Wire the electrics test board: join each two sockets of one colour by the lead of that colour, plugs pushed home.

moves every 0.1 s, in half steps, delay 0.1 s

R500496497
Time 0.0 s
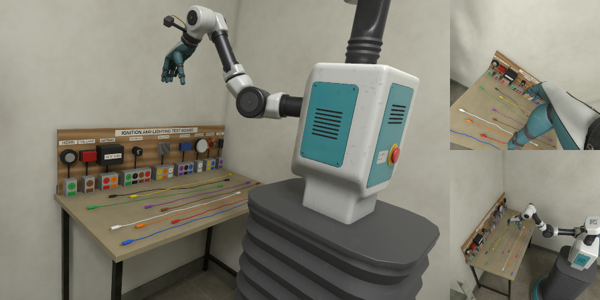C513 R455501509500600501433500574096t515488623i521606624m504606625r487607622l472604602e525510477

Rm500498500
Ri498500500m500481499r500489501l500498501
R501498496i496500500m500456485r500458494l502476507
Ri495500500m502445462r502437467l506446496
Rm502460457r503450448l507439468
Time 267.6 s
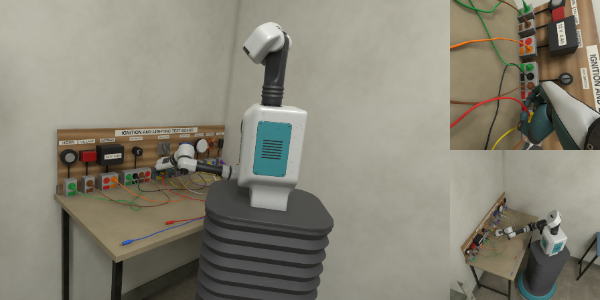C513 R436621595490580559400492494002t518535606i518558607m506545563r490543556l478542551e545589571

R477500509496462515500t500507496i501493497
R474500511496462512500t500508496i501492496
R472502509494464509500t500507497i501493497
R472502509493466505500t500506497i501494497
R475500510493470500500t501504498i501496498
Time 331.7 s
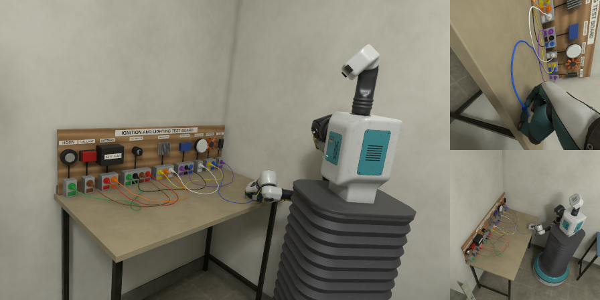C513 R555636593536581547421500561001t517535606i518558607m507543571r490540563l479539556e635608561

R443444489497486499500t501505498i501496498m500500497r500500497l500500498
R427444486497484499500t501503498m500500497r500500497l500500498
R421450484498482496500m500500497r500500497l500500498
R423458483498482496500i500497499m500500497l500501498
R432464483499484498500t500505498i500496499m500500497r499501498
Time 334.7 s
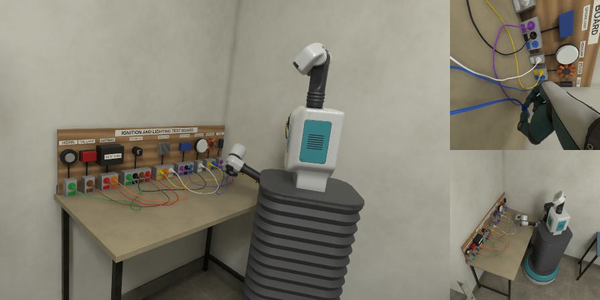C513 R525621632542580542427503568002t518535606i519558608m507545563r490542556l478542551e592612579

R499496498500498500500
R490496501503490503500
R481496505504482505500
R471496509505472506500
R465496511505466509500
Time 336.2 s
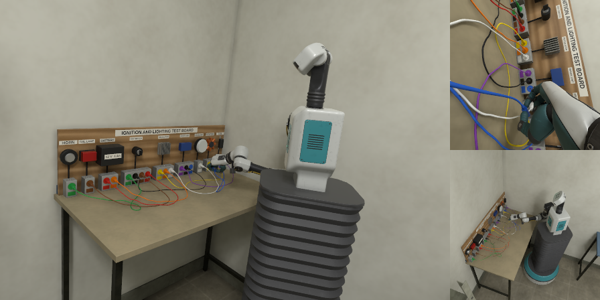C513 R497621642486578561401483499002t517535606i519558608m507545563r490543556l478542551e605602607

R437500519498462501500
R437502519497462497500
R441502520496464495500
R446502519495466494500
R454500517492468494500
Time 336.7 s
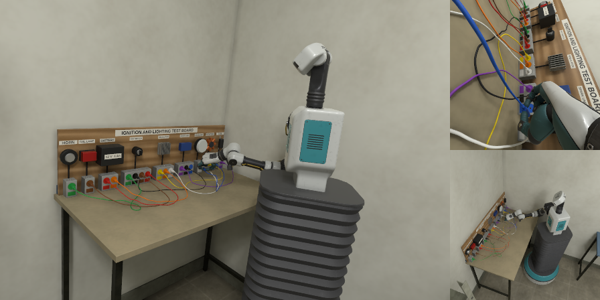C513 R482622647470580552406485468002t517535606i519558608m507545563r490543556l478542551e596596618

R462500516491468492500
R469500516489468493500
R473498515488470495500
R479498515486472496500
R483498514486472499500
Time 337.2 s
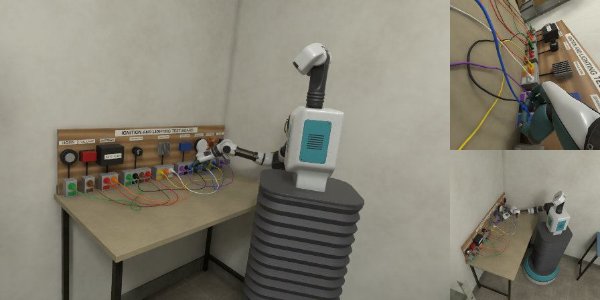C513 R473623651463586535417486446002t517535606i519558608m507545563r490543556l478542551e586589627

R489500512487472503500
R495500509486472509500t501509496i501492495
R498502510486476514500t501505498i500495497m500500499
R499502508488482520500
R498506507491490526500i501496498
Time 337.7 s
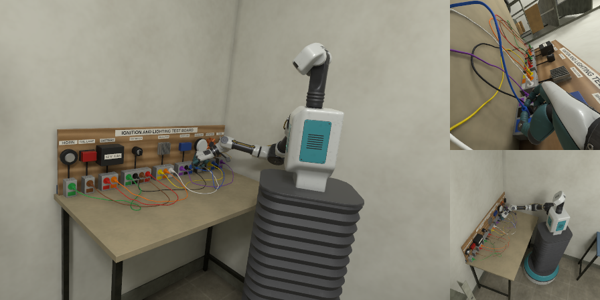C513 R471624654449585516432472432002t518534606i518558608m507545562r490543556l478542551e583582633

R498508507493498529500t501505498
R498508507495504525500m500500501
R497506505498506517500
R498502501501504510500
hold
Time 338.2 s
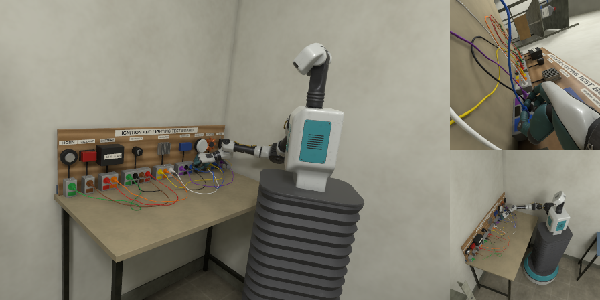C513 R469626656435575514438458434002t518534606i519558608m507545563r490543556l478542551e585582634

hold
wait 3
R503494497
hold
hold
hold
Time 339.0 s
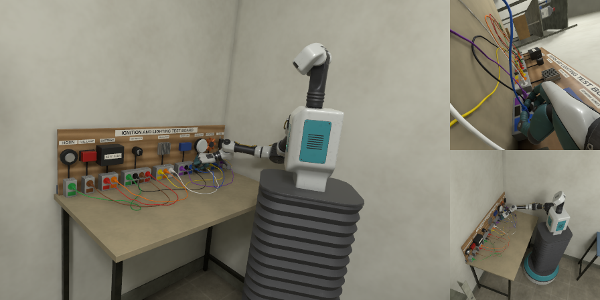C513 R470626656435574514438458434002t518534606i519558608m507545563r490543556l478542551e585581634

R497496500
R494494502
R494494505
R494496505
R492496506
R492496506
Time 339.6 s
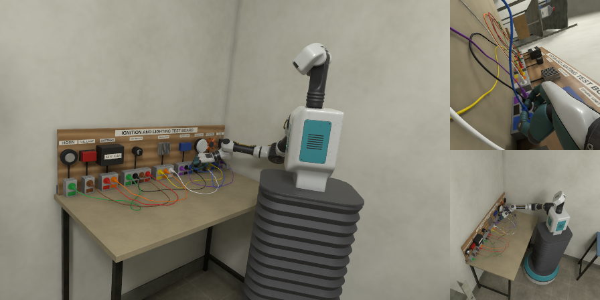C513 R468626658435574514438458434002t518534606i519558608m507545563r490543556l478542551e582582634

hold
hold
Rt500506497i501495497
Rt499505498i500496498
hold
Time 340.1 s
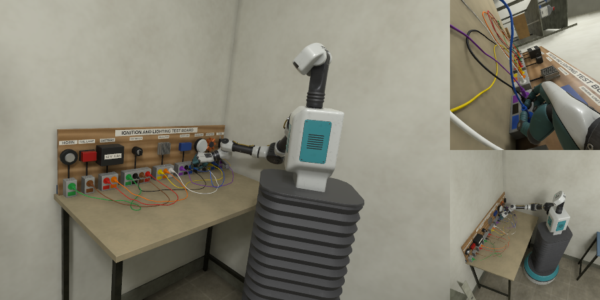C513 R467626659435574514438458434002t519534606i519558607m507545563r490543556l478542551e581582633

R500496500t500509496i501492496m500500501r500500501l501499501
R498498504501500502500t501514492i503487492r500499501
R498498507503498503500t502520488i504483488
R496496508504494505500t502522486i504481487r499500499
R494496508504492505500t503524484i505479485m500500499
